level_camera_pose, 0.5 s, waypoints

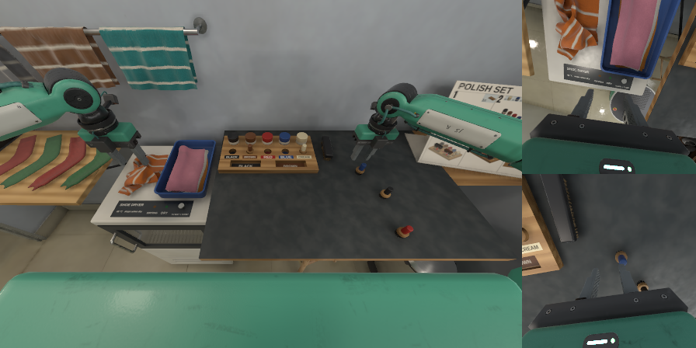R 356 451 431, 0 100 -1, 100 0 0, 36. L -380 384 348, 0 100 0, 100 0 0, 58. Base. Head 0 52. Camera 1393, 0 79 61, 100 0 0
R589613358500600499600500500036 L405596337500600500600500500058 B500500500 E500500

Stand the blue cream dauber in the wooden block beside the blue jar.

R596617357500600500600500498036
